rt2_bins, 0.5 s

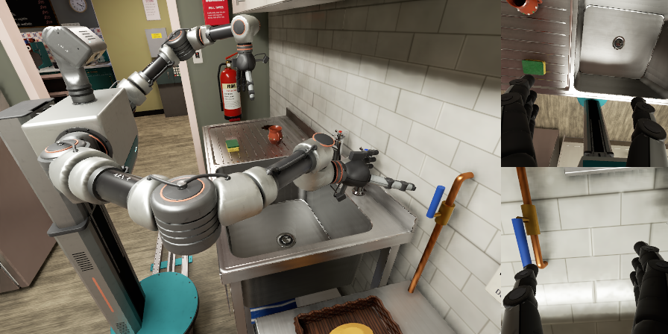R 853 -378 510, 98 -2 -18, 2 100 0, 126, tips 0 -75 145, 23 74 147, 0 74 147, -23 74 147. L 593 160 636, 0 0 -100, 0 -100 0, 126, tips 0 76 145, 23 -74 147, 0 -74 147, -23 -74 147. Base. Camera 374 -857 886, 17 85 -51, 97 -24 -6

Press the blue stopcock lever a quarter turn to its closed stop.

0 161 123 125 128 128 128 0 128 128 128 128 128 128 128 128 128 128 128 128 128 128 128 128 128 128 0 128 128 128 128 128 128 128 128 128 128 128 128 128 128 128
